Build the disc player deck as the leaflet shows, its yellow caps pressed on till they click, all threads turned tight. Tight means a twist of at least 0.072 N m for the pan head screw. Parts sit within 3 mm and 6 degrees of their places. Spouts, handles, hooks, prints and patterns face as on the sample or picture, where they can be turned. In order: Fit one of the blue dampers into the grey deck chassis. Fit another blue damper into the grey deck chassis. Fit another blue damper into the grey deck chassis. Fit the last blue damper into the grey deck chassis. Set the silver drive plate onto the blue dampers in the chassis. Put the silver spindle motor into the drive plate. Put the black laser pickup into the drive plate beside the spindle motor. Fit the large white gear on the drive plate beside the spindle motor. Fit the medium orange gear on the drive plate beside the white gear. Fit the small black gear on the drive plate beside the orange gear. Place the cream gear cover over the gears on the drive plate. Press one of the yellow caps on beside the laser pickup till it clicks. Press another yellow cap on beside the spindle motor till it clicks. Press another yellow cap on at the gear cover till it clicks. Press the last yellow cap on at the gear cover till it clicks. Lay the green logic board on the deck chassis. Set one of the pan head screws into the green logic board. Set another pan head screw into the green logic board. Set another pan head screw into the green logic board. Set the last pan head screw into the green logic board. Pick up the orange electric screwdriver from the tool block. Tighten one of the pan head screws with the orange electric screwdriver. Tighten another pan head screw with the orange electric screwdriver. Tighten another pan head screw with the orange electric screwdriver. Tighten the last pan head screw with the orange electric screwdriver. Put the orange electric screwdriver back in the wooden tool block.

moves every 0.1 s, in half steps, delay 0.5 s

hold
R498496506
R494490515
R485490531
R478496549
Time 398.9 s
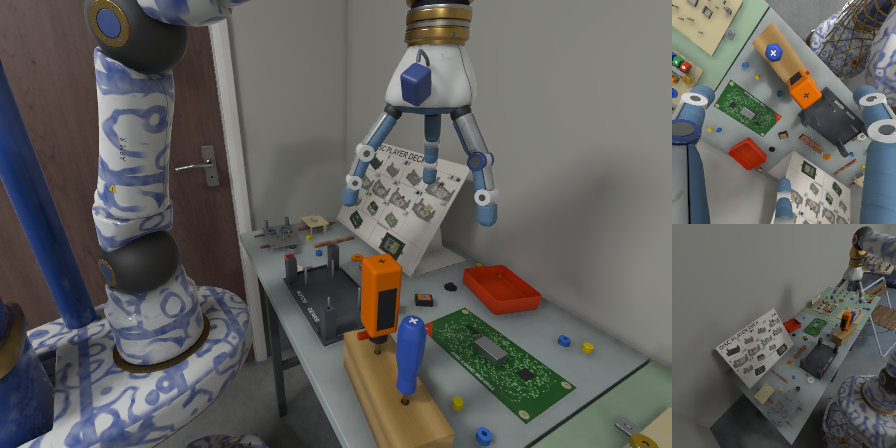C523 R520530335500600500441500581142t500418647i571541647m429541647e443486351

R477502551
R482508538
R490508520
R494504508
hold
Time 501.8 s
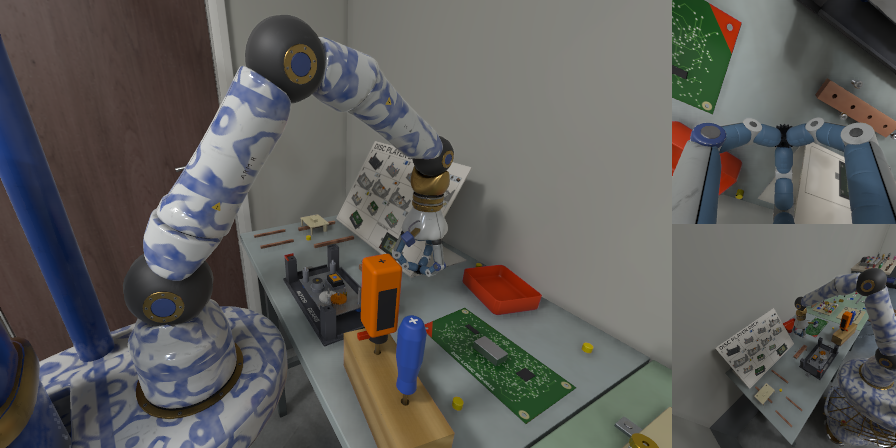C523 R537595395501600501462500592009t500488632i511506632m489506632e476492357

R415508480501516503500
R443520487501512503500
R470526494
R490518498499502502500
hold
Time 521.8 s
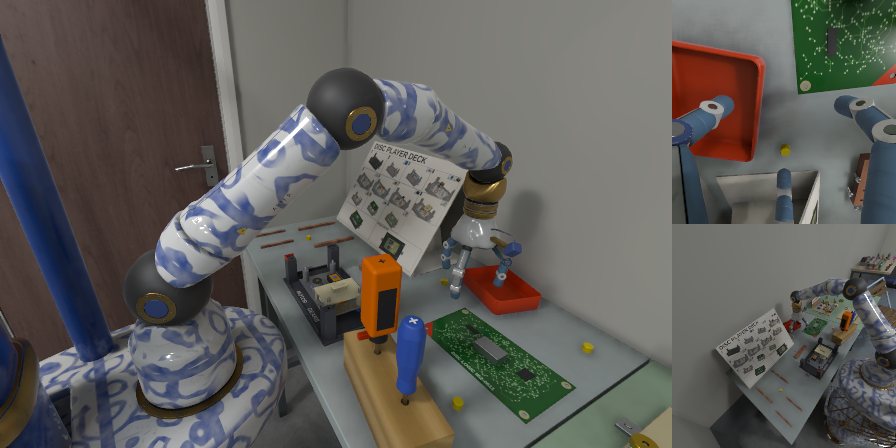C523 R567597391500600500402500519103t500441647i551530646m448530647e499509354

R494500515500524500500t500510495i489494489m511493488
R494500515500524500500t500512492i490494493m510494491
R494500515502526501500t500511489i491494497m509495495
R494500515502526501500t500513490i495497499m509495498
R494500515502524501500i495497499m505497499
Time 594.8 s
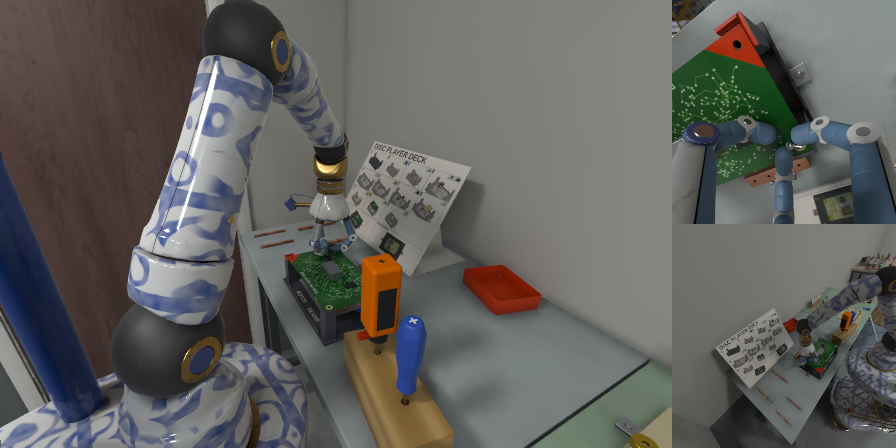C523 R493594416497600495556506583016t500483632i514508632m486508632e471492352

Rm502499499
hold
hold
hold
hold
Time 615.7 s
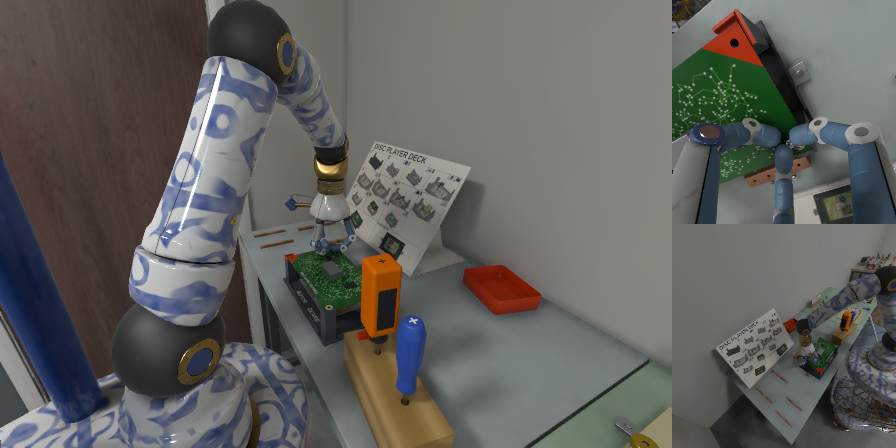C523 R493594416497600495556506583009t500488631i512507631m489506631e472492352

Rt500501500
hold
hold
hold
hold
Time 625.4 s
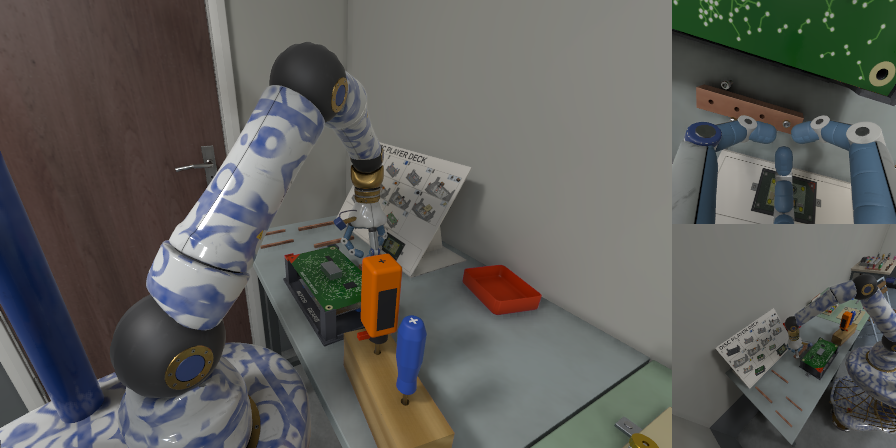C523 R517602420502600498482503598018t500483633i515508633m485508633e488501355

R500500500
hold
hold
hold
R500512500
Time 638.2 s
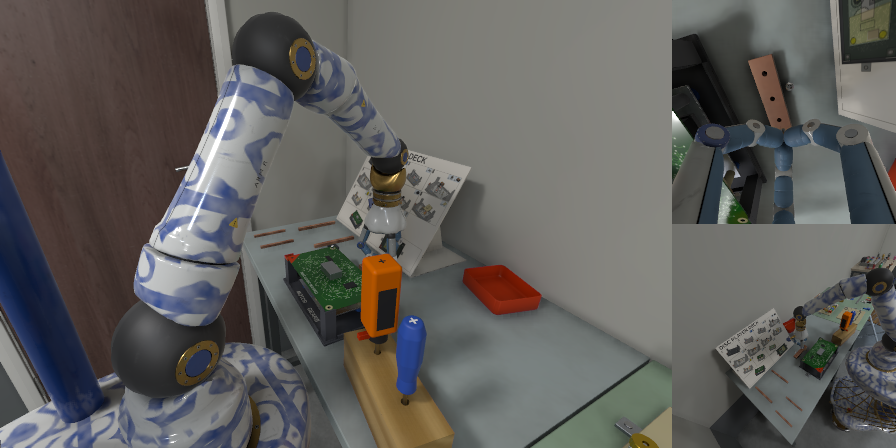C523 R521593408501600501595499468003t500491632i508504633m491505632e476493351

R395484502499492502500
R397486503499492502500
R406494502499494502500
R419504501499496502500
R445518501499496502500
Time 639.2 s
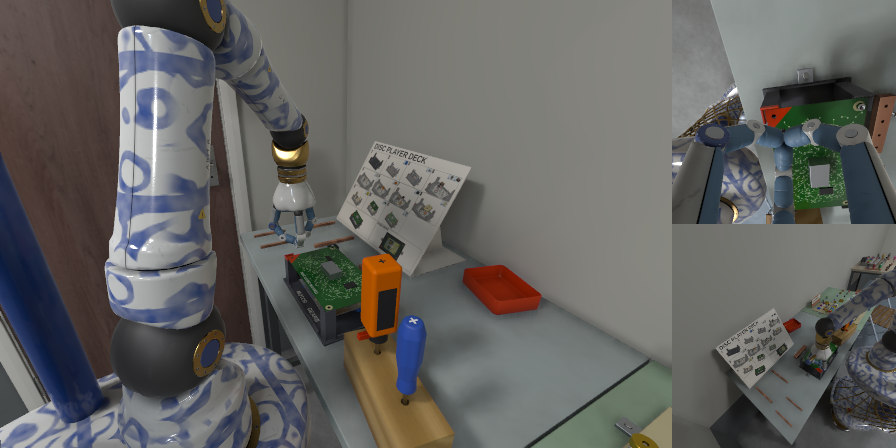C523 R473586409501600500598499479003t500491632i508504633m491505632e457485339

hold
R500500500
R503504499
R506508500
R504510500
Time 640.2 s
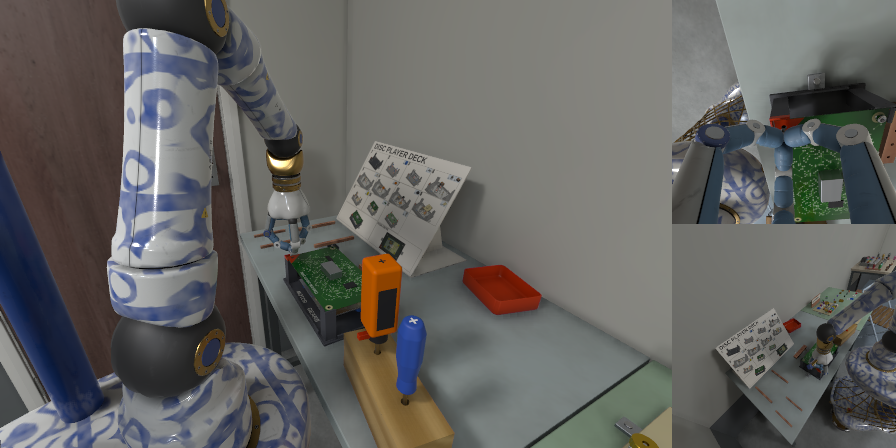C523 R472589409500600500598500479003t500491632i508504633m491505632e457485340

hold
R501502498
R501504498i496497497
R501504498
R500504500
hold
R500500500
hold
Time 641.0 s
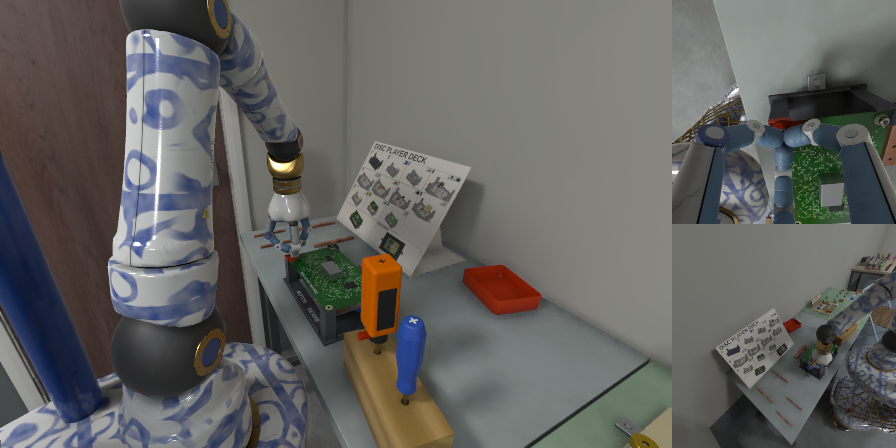C523 R472591409500600500598500479003t500491632i508504633m491505632e458485341

hold
R500502500
R500504500
R500506500t500502499i497498497m504497497
R500506500t500501500i498499499m502498498
Ri499500499m501499499
Rt500500499i501500500m499501500
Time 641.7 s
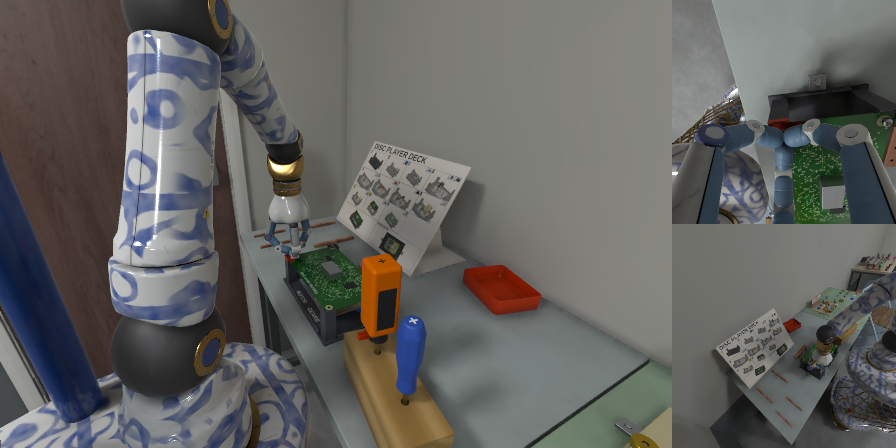C523 R472591409500600500598500479003t500490632i508504633m491505632e458486341

Rt500499499i502501500
Rt500498499m498502500
Rt500497500i503502500m497502500
Rt500496500i504503500m496502500
hold
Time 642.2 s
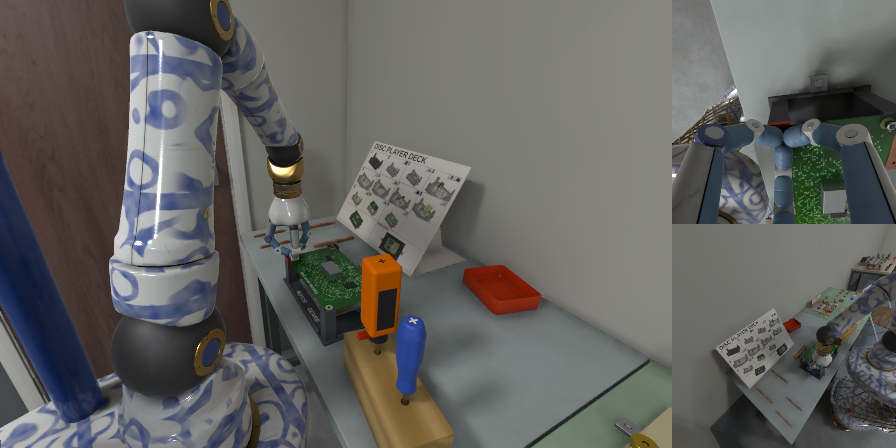C523 R472592409500600500598500479004t500490632i508504632m491505632e458486342

Rt500498500
hold
hold
hold
R503484499
R513470501500502500500t500498500i501501500m499501500
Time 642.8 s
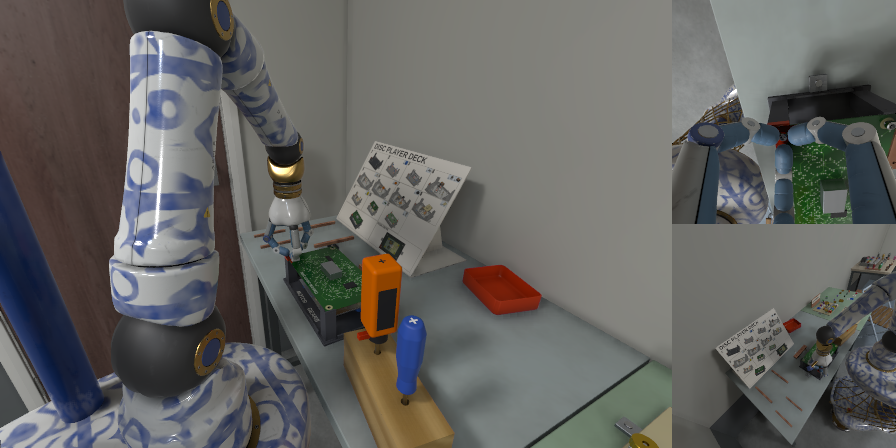C523 R472592409500600500598500479014t500485632i513507632m487507632e458486342

R544474508500510500500
R578488515500518500500i501501500
R600500520500522500500
R607504518500524500500
R612506518500524500500t500500501
R611506520500524500500
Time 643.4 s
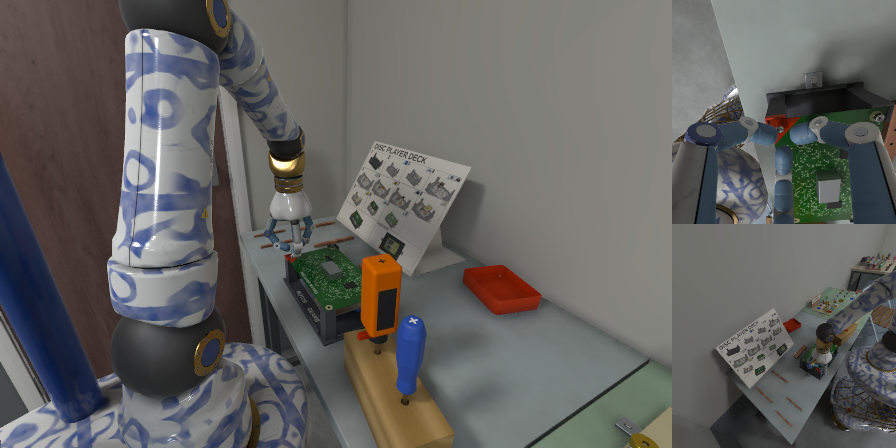C523 R476588410501600501597500477016t500483632i514508633m486508632e458485341

R611512520501524498500
R605522519501524498500e556534536
R587542514501520498500e555538536
R567560510500516500500
R536558506
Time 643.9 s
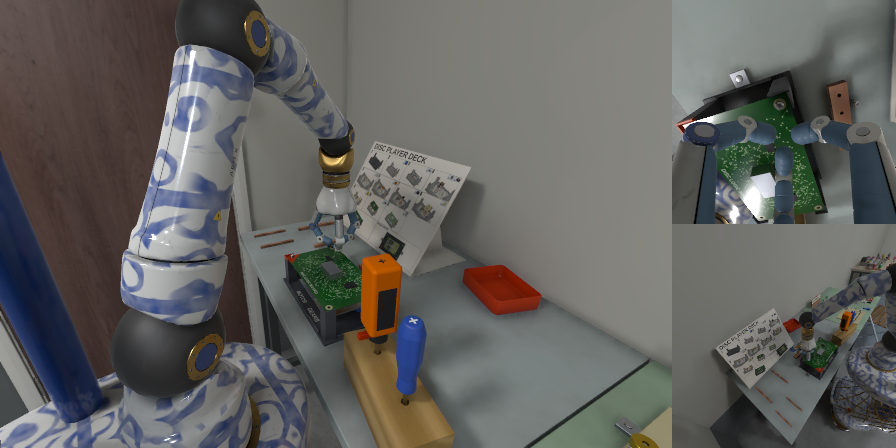C523 R503589415499600500590500457017t500483633i514508633m486508632e469491350

R513544505
R502522501
hold
hold
hold
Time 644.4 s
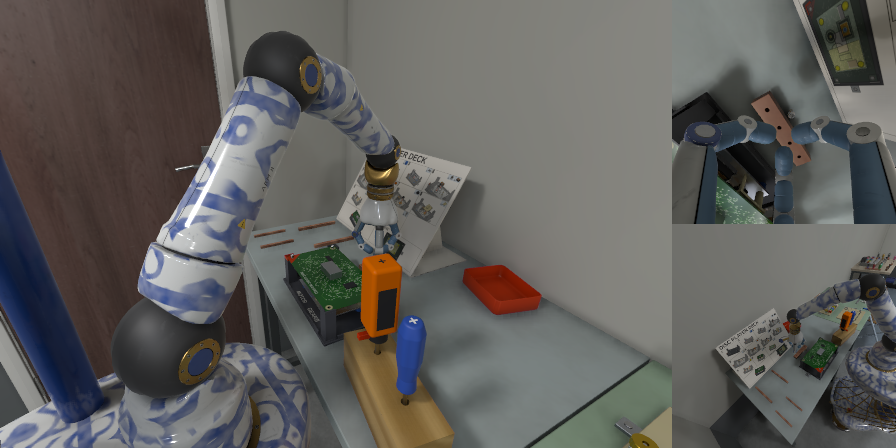C523 R524600418499600499582500443017t500483633i515508633m486508632e481500360

hold
R502512501501500498500
R506522502
R505526504
R504520502
R500512500
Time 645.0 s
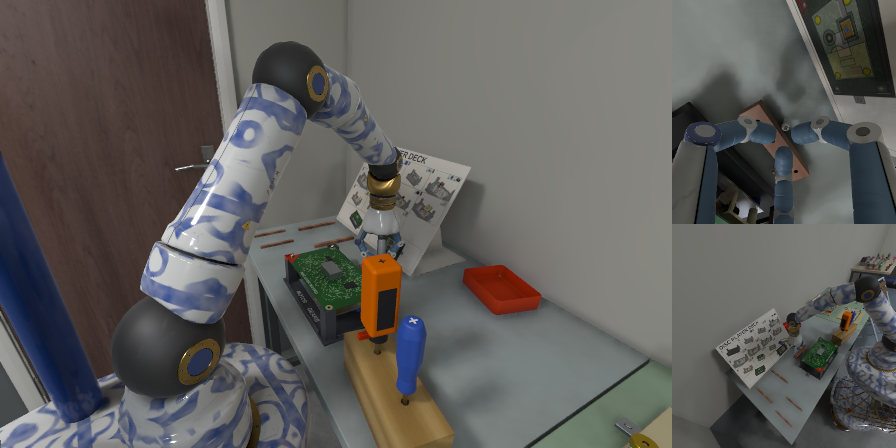C523 R524603418500600500582500443017t500483633i514508633m486508632e482501361

hold
hold
Rt500504501i496497500m503498501
hold
Rt500504501i496498500m503498501
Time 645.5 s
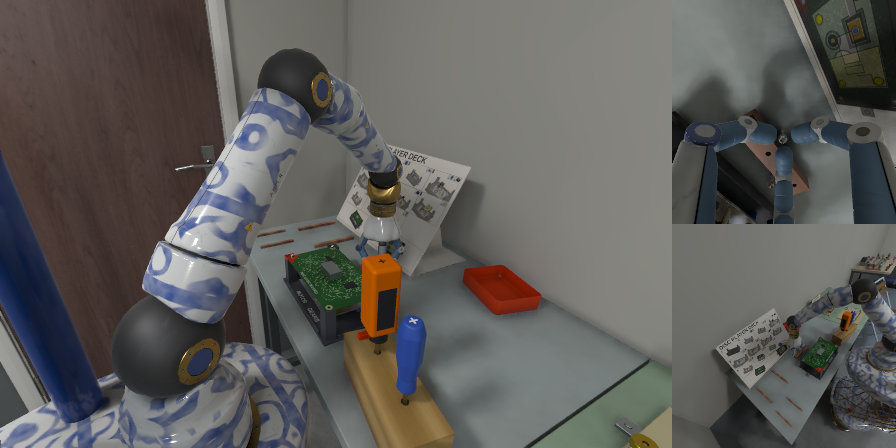C523 R525608419500600500582500443017t500484632i514508633m486508632e483503362

Rt500504501i495498500m503498501
Ri495498500m503498501
Rt500505500i496497500m504498501
Rt500501499i498499498m501499499
R500502500t500502497i496497495m504498496
hold
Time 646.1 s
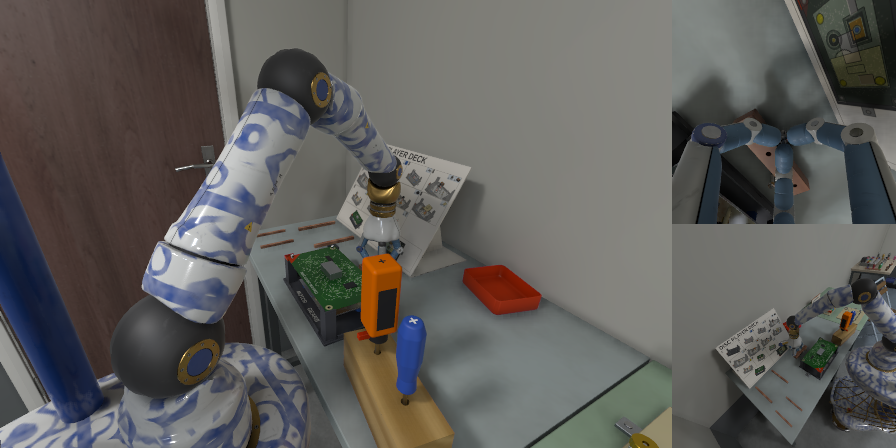C523 R525608419500600500582500443007t500489633i510506633m490506632e483503362

Ri496498497
Rt500501500i498499499m502499499
hold
hold
R500486500502502501500t500502499
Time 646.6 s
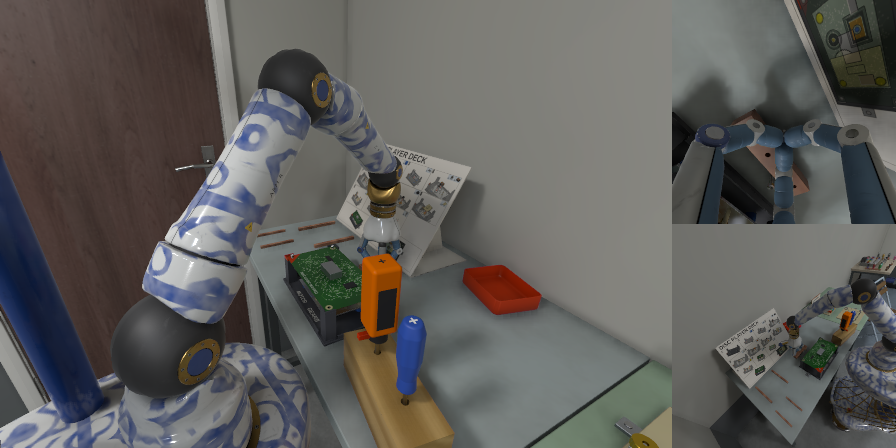C523 R525608419500600500582500443004t500490632i508505632m491505632e483503362

R500470496
R496454479500506500500i498499499m502498499
R492444458500510500500m502499499
R489448433500516500500m502498499
R486456414500522500500
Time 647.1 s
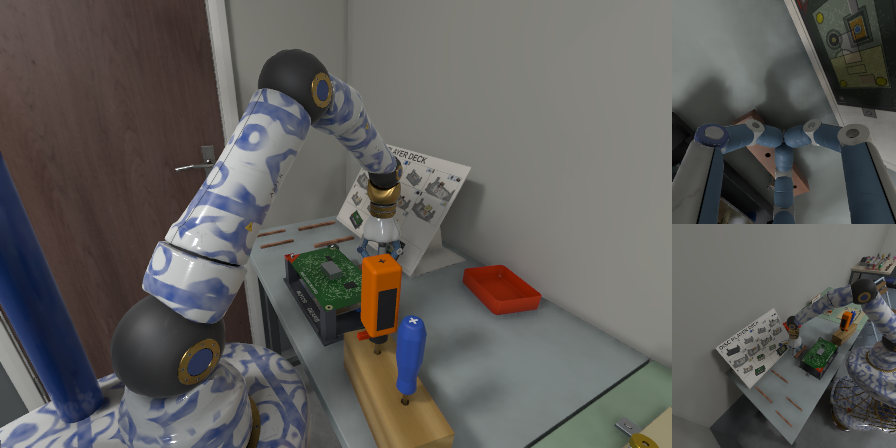C523 R525607419500600500582500443003t500490632i508505632m491505632e483503362

R484462407499524502500t500502499i497499498m503498498
R483464406497526501500t500503498i497498498
R484466409497526501500i496498498m504497497
R483468411497524501500
R485476416499522502500
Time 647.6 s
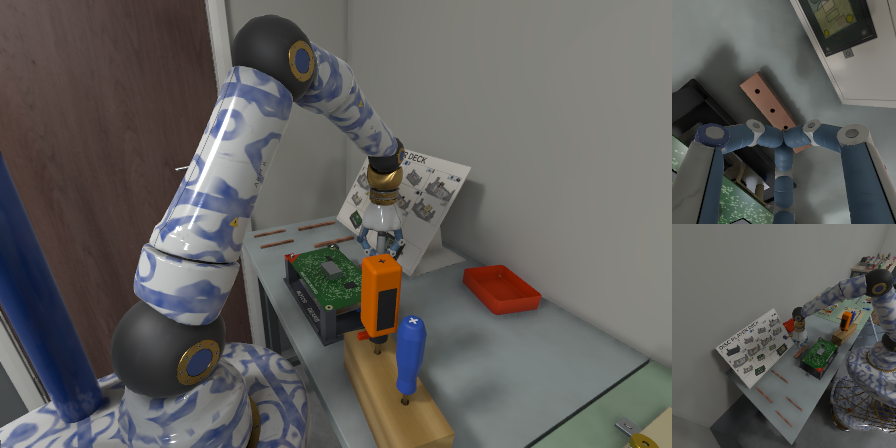C523 R522595406501600501575500434003t500490632i508505632m491505632e476493350

R488486426499520502500
R491504449497514501500
R494516472
R498514488i497499498m503498498
R501504498500502500500t500502499i498499498
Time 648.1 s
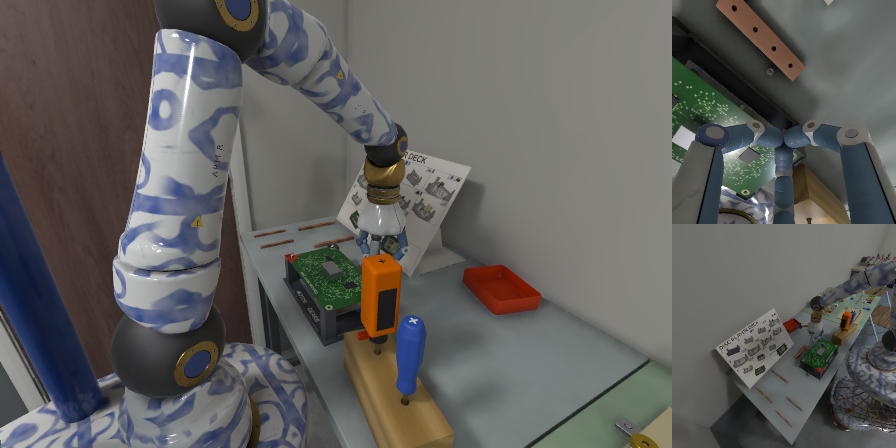C523 R518587383501600501559501419003t500490632i508504633m491505632e465485333

R500500500
R500500500500500500500
Ri498499499
R501504498
R503508499
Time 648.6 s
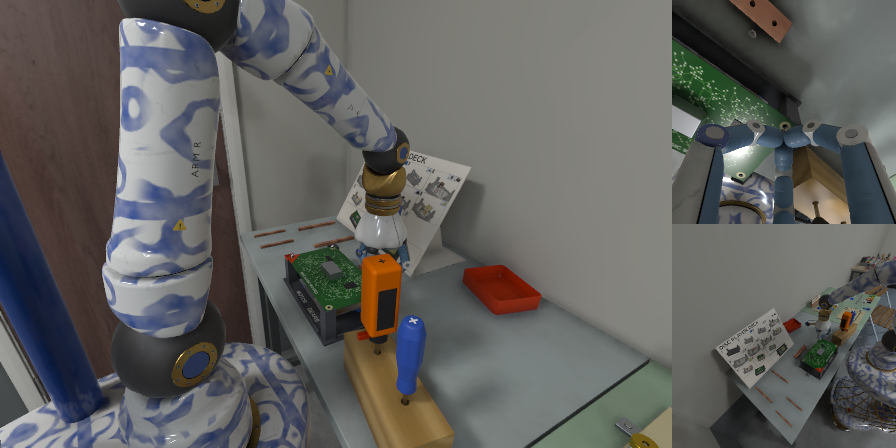C523 R517588375500600501554500416003t500490632i508505633m491505632e463484330

R503510499
R500508500
R500504500
hold
hold
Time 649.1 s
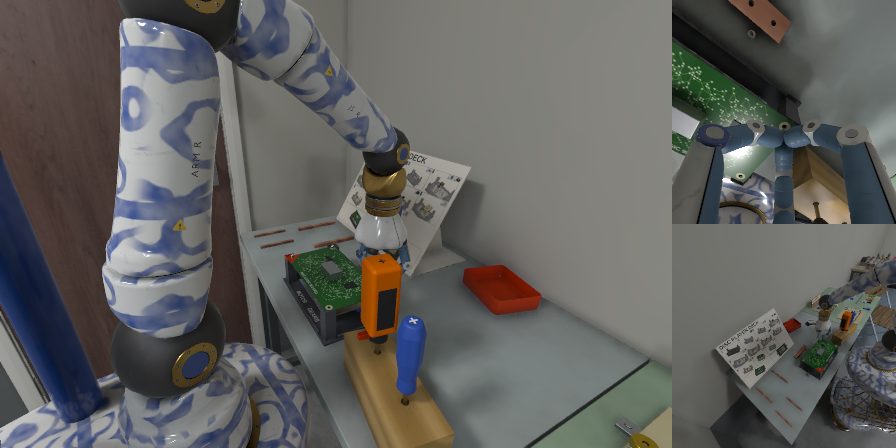C523 R517589375500600501554500416003t500490632i508505632m491505632e464484330

hold
R500500500
R500502500
R500504500
R500504500
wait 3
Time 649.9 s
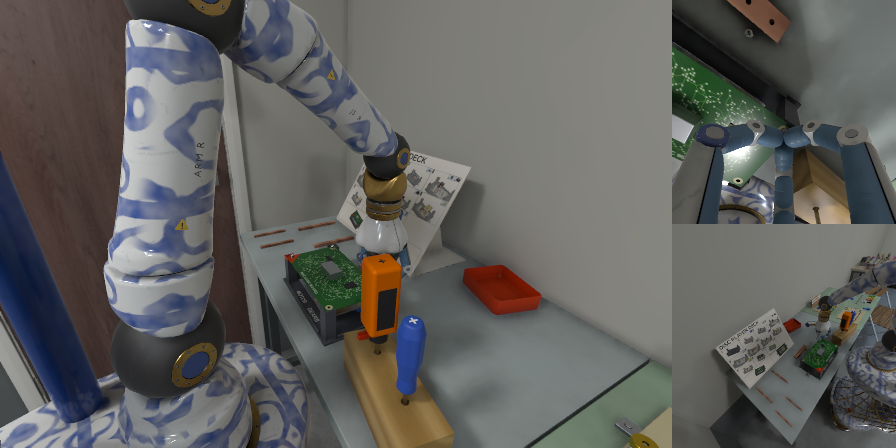C523 R517590375500600501554500416003t500490632i508505633m491505632e464484331

R500504500
R498506499
R498508499
R500506500i499499499m502498498
Rt500501500m501499500
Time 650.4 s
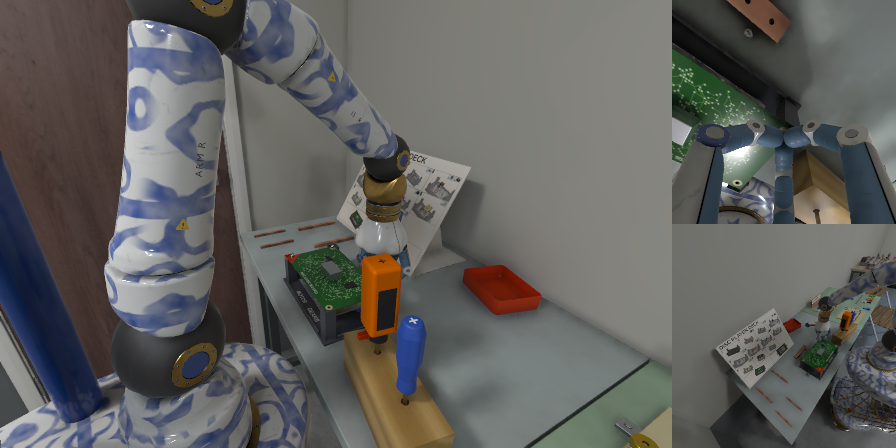C523 R517591375500600501554500416003t500490632i508505633m491505632e464484331

R500502500t500499500i501500500m499500500
Rt500498500i501501500m499501500
Rt500497500i502501500m498502500
Rt500497500i503502500m497502500
Rt500496500i504503500m497502500
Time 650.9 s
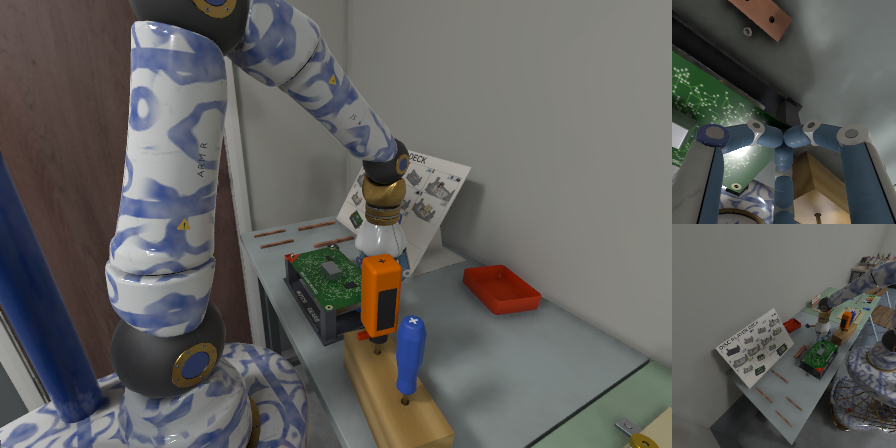C523 R517593375500600501554500416003t500490632i508505632m491505632e465484331

hold
hold
hold
Ri501500500m499500500
hold
hold
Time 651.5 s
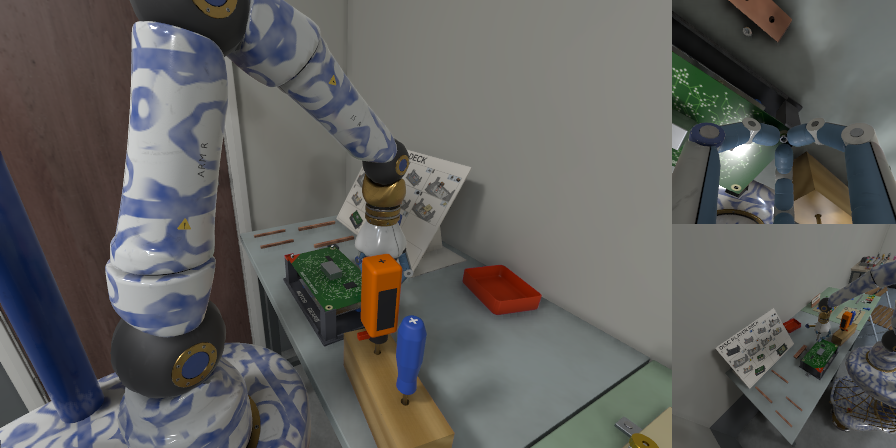C523 R517593375500600501554500416012t500485632i512507632m488507632e465484331

R501490503500492500500
R502482505500482500500t500498500i501501500m498501500
R502484512500462500500
R501492520500444500500
R503498525500434500500i501500500
R503498525500432500500
R503498523500432500500
R501498524501432498500
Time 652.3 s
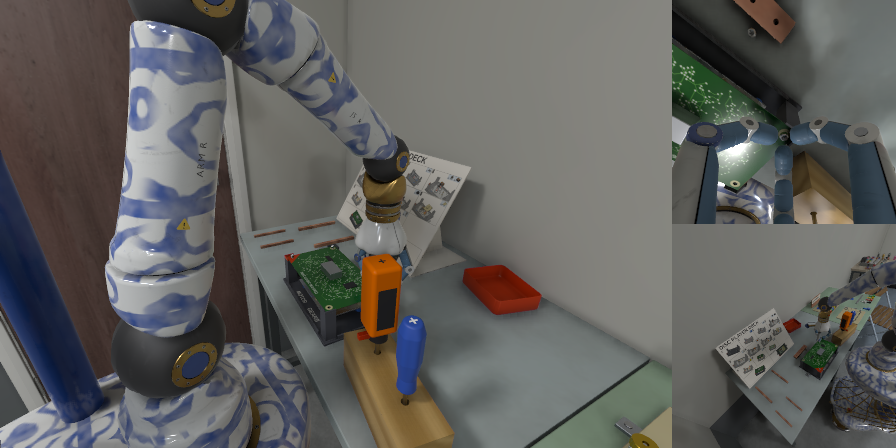C523 R517591376500600501561500421016t500484632i514508632m486508632e464484331

R501498524501432498500
R501498524500432500500
R503498525500432500500
R503498525500434500500
R503498525500432500500
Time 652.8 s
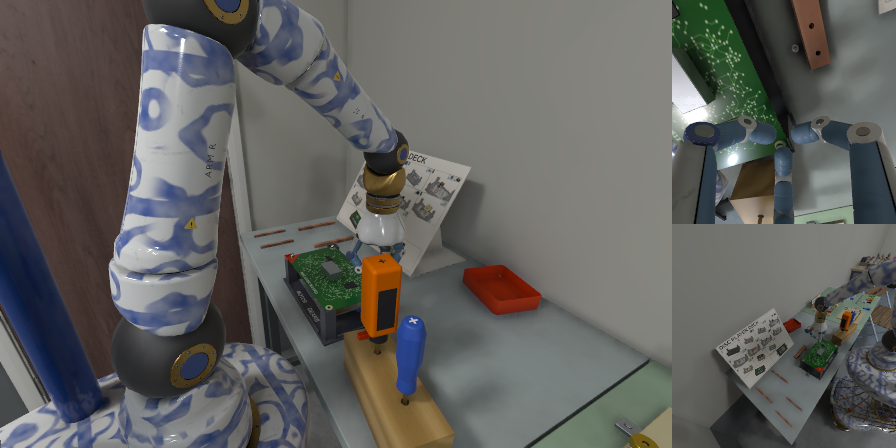C523 R518590382500600500595500468018t500483632i515508632m485508632e467485334

R502500522500432500500
R503502523500432500500
R503504523501432498500
R503506525501432498500
R501510524500432500500
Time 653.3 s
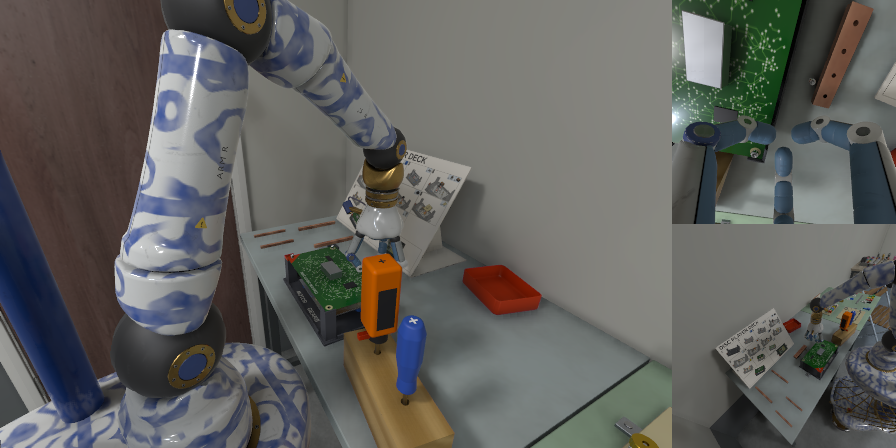C523 R518589388500600500596500529018t500483632i515508632m485508632e470487337

R503514525500432500500
R503522525500432500500
R502534522500438500500
R501546518500446500500
R500548511500466500500
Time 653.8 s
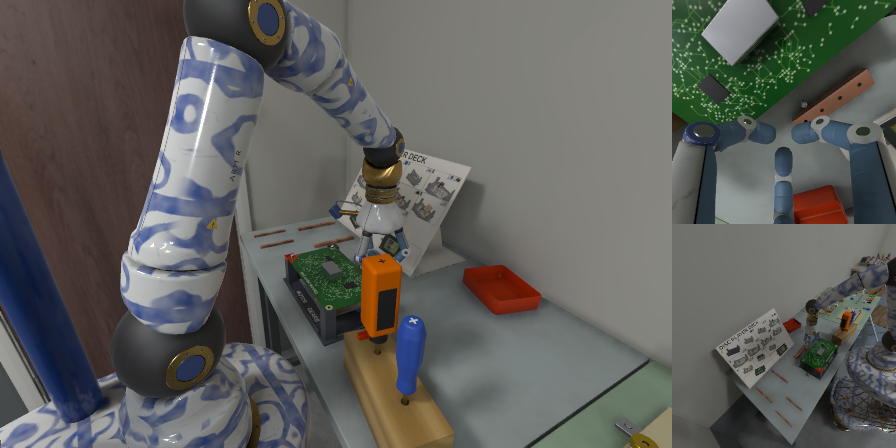C523 R519590394500600500561500579018t500483632i515508632m485508632e474488340

R500538504500486500500
R499520502
R500508500
hold
hold
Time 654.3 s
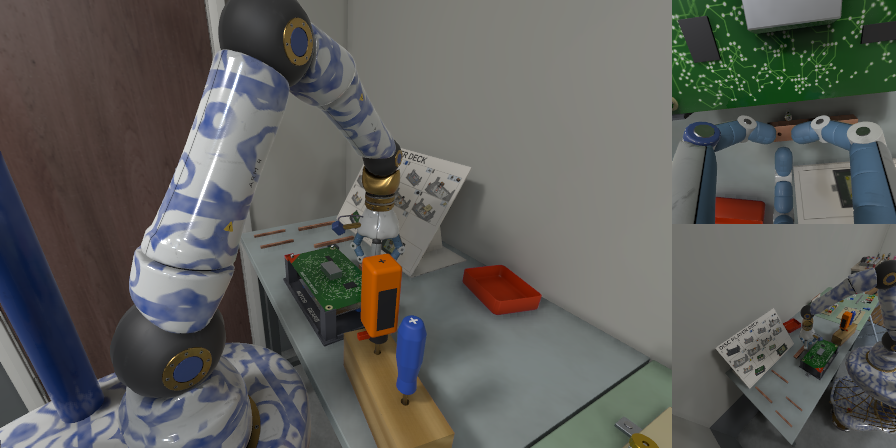C523 R519599400500600500511500599018t500483632i515508632m485508632e480492345

R497510501503500499500
R496520500
R496524500
R498518499
R500510500
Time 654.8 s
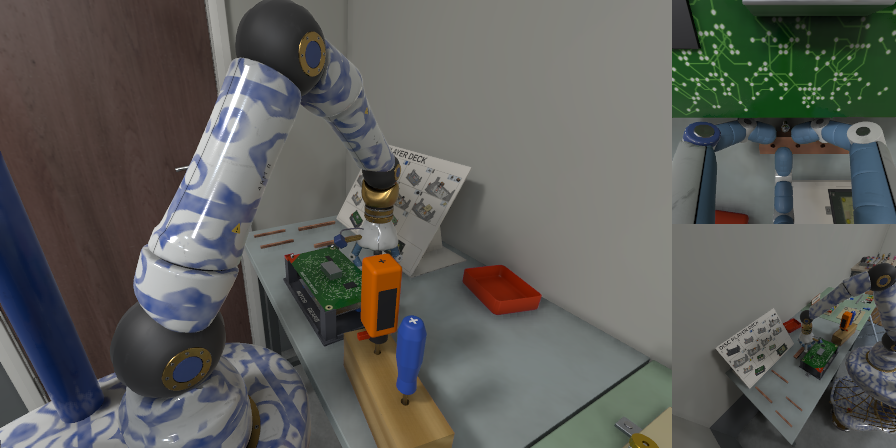C523 R519603400500600500509500600018t500483632i515508632m485508632e481493346

hold
Rm500500501
Rt500503500i498499500m501500501
Rt500505500i496498500m503499501
Ri496498500
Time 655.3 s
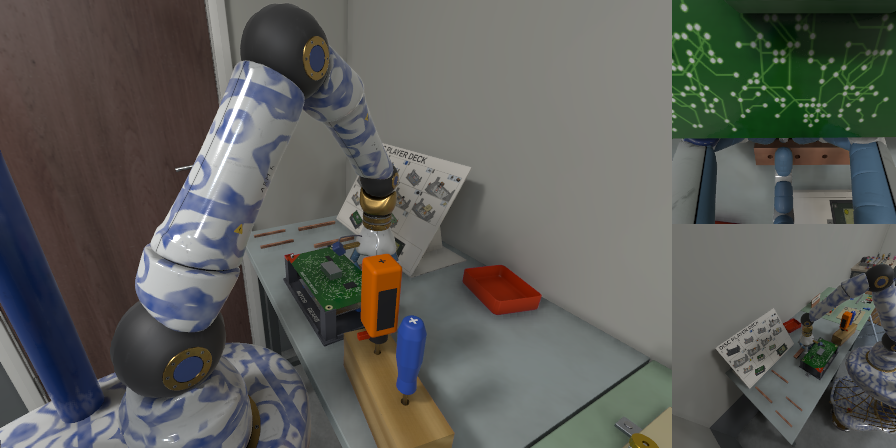C523 R519607401500600501509499600018t500483632i515508632m485508632e483494347

Rt500504500i496498500m503498501
Rt500504500i496498500m503498501
Rt500504500i496498500m503498501
Rt500504500i496497500m503498501
Rt500499500i499500499m500500501
Rt500501498i497498497m503499498
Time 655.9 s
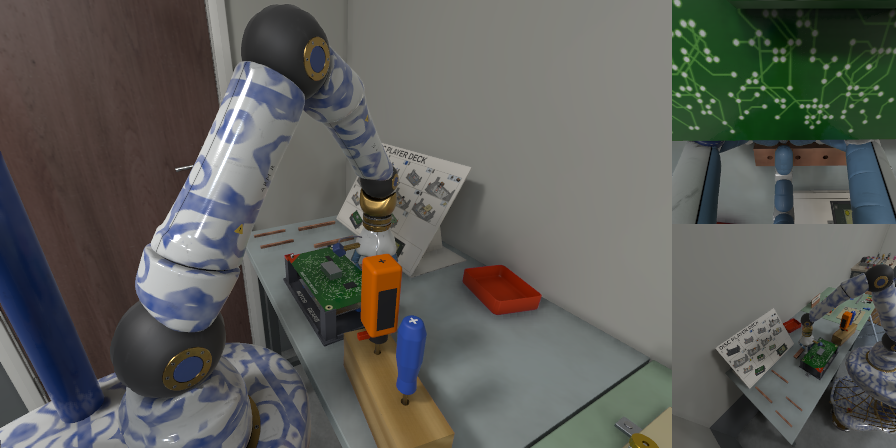C523 R519608401500600501509499600010t500488632i511506633m488507632e483494347

Rt500503498i495498496m504498497
Rt500503498i496498497
hold
hold
R500484500
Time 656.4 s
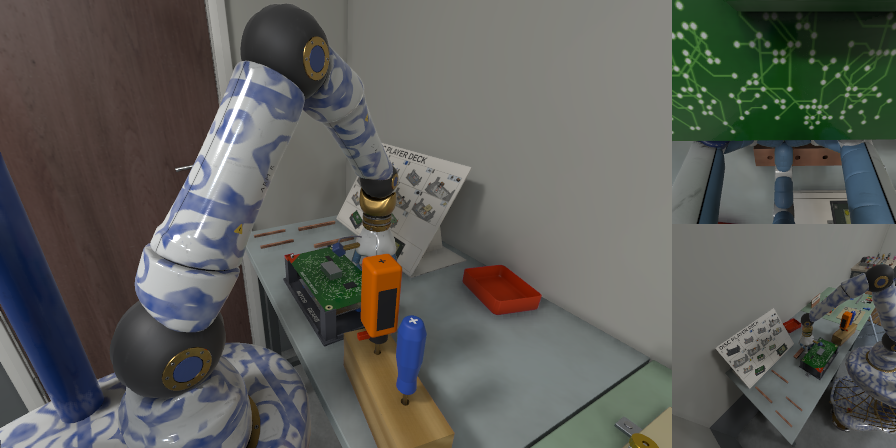C523 R519607401500600501509499600004t500490632i508505632m490505632e483494347

R498464499
R496434494
R491412485
R476410464500504500500
R461424443499506502500
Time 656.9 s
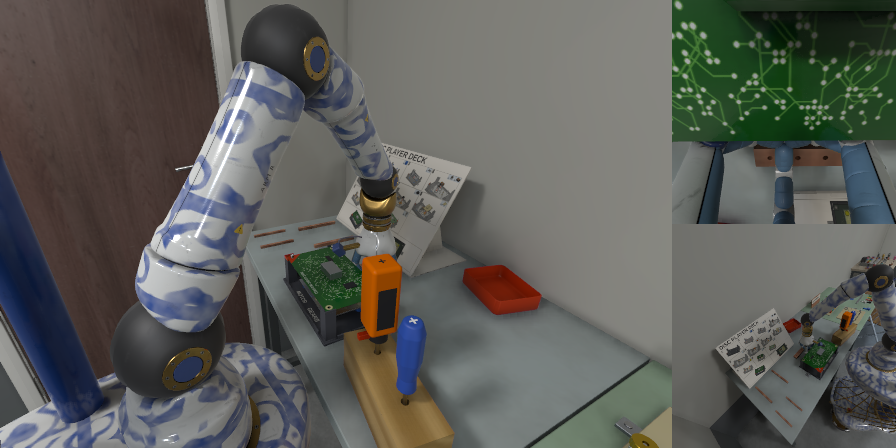C523 R519607401500600501509499600003t500491632i508505632m491505632e482494347

R448450422499508502500
R441474413499508502500
R437488407497510501500
R437496407497510501500
R442506415497510501500
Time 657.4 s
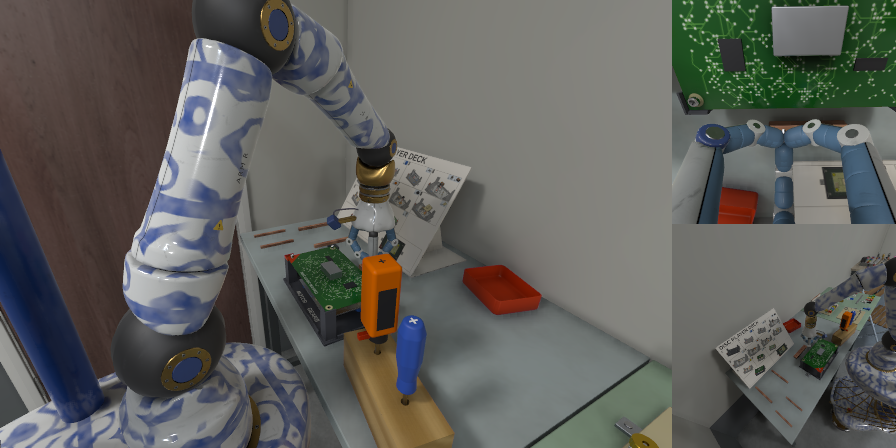C523 R514587394500600501511499599003t500491632i508505632m491505632e470486335

R451514426499508502500
R466522447i497498498m503497497
R481526468497502501500
R494518489
Rt500502499i497499499
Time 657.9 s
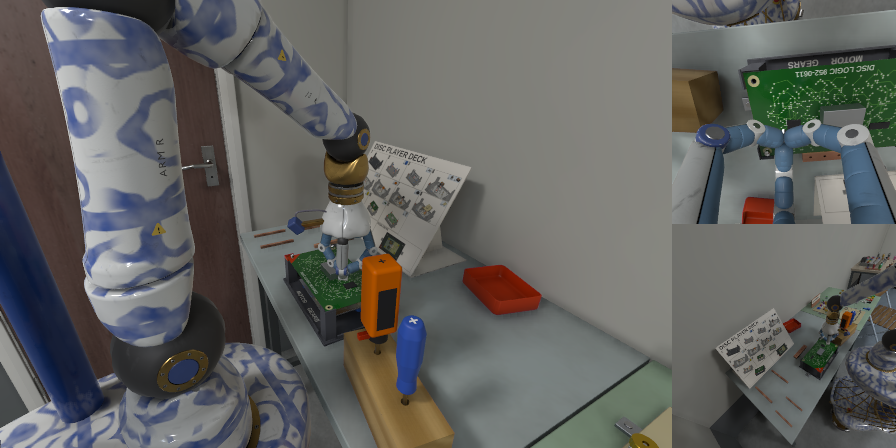C523 R498584371501600501519499598003t500491632i508505632m491505632e449482318

R500500500t500501499i498499499m502499498
hold
R500502500
R497506501
R497510501
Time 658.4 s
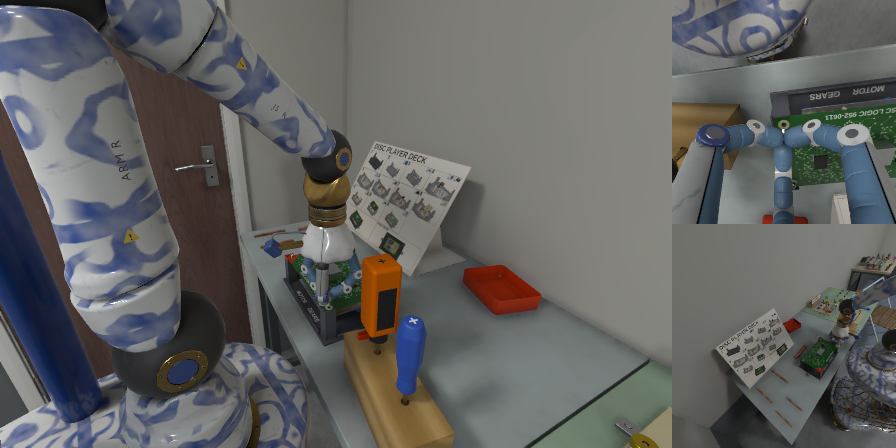C523 R493588364500600500521500598003t500491632i508505632m491505631e444482315

R497510501
R498508499
hold
hold
hold
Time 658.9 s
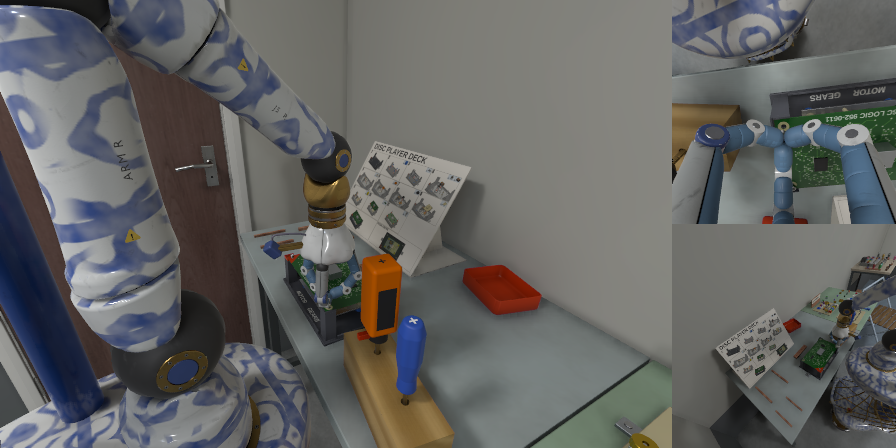C523 R493589364500600500521500598003t500490632i508505633m491504631e445482315

R500500500
R500502500
hold
R500502500
R500504500t500502499i498498498m501499500
hold
R502502501
hold
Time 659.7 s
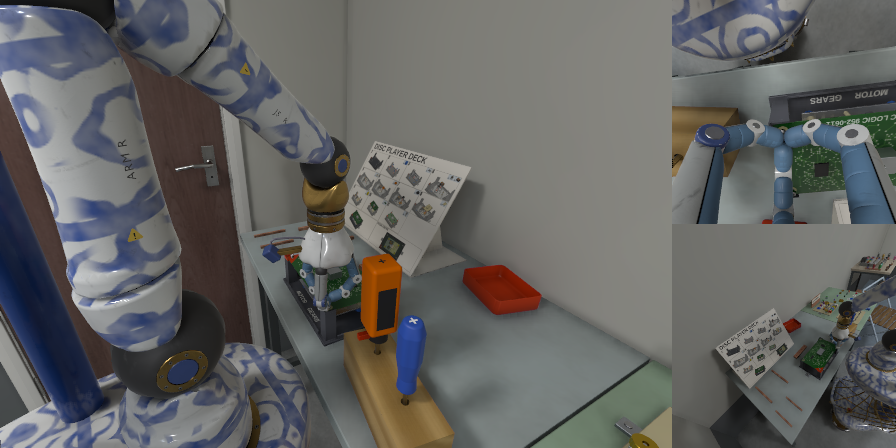C523 R493591364500600500521500598003t500490632i508505633m491504631e446482316

hold
hold
R501502498m502499499
R501504498i497498498
R501506498
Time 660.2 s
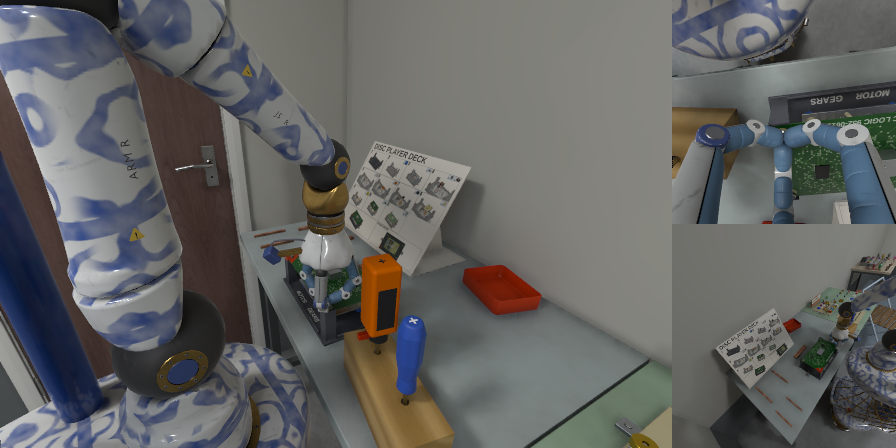C523 R493591364500600500521500598003t500491632i508504632m490505632e446482316

R500506500i498498498
Rt500501500i499500500m501500500
Rt500499500i501500500m499500500
Rt500498500i501501500m499501500
Rt500497500i502501500m498501500
Rt500495500i505503500m496502500
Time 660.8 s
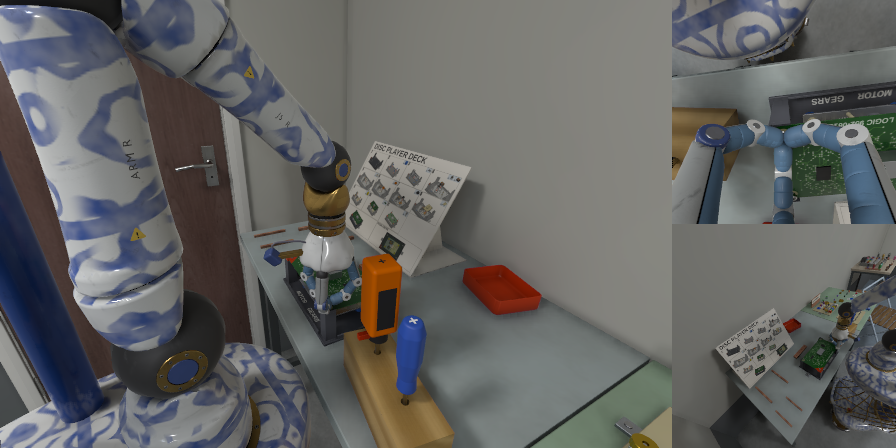C523 R493592364500600500521500598003t500491632i508504632m490505632e447482317

Rm497502500
hold
hold
hold
R500486500
R500474500
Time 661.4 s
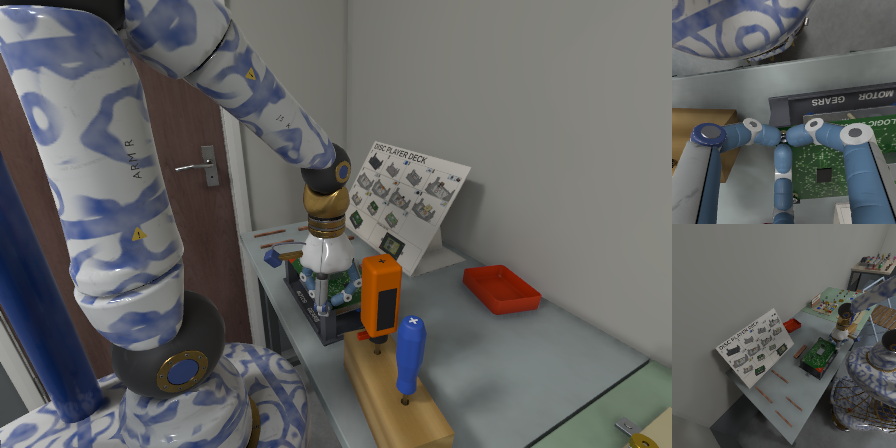C523 R493593364500600500521500598012t500486632i512507632m487506632e447482317

R500470500
R500472500
R500482500
hold
hold
hold
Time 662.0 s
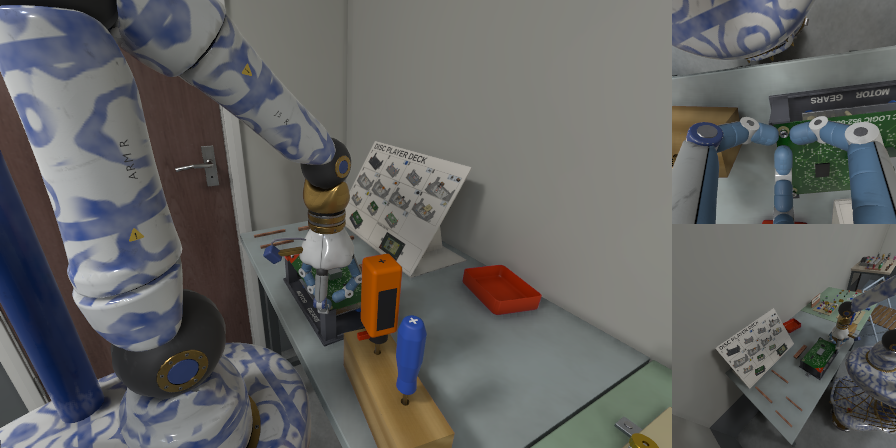C523 R493589364500600500521500598014t500485632i513507632m487507632e444482315

Rt500499501m500501501
Rt500491507i507504507m493505507
Rt500473515i524514516m476515516
Rt500449516i543525516m457525516
Rt500449508i544526508m456525508
Rt500461499i535521499m465520499
Ri519511496m481511496
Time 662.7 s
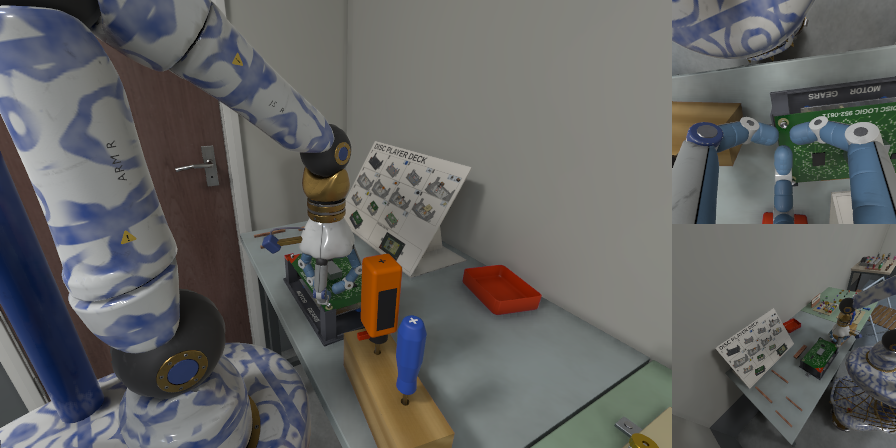C523 R493586364500600500521500598015t500485633i514508633m486508633e443482314

Ri509505497
Rt500497499
hold
R500498500t500505500i498499500m502499500
R500490500t500513500i493496500m507496500
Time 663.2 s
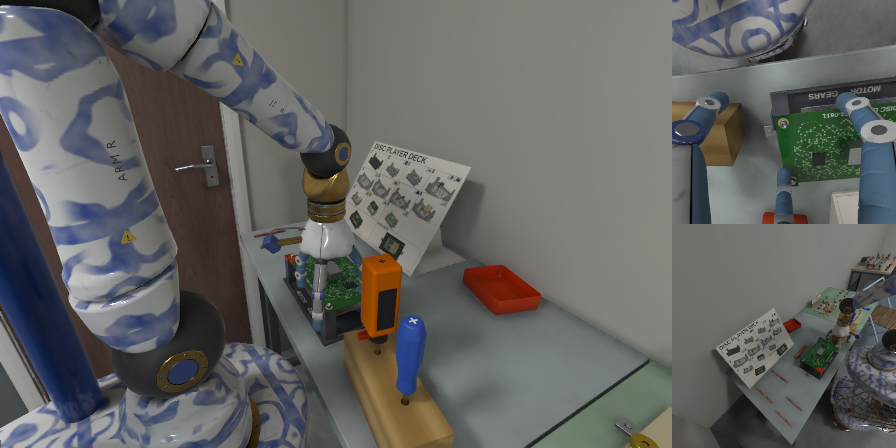C523 R493586364500600500521500598137t500423648i566538649m434538649e443482314

R500480500i490494500m510494500
R501466498t500509499i491495499m509495499
R501454498t500506499i491495499m509495499
R500440500500502500500t500505500i491495500m509494500
R501430498500504500500t500505500i490494500m510494500
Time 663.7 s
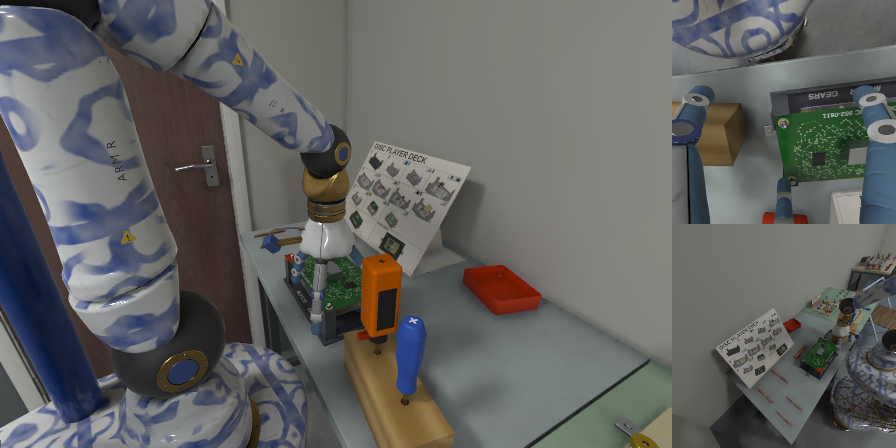C523 R493586364500600500521500598142t500421647i569540647m431540647e443482314

R506426492500508500500t500506500i489494500m511494500
R511426485499516502500t500507500i490494500m510494500
R516430476499526502500t500508500i491495500m509495500
R521434470499536502500t500508500i496497500m504497500
R525442461500544500500t500508500i497498500m503498500
